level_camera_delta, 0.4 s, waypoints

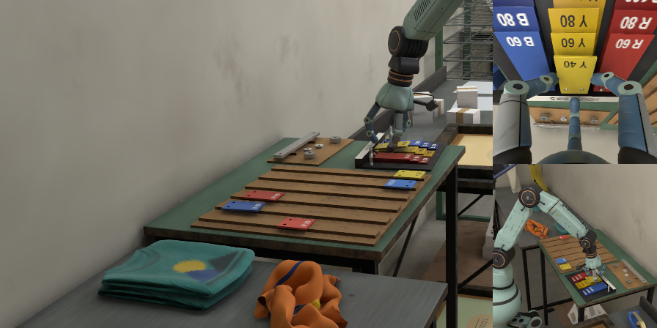R 312 520 1973, -21 97 8, -76 -11 -64, 50, tips 0 -36 146, 30 18 146, -24 14 145. Base. Camera 559, -2 27 96, 100 7 0

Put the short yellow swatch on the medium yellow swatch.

R499498500500500500510t500496500i504502500m495503500 B500500500
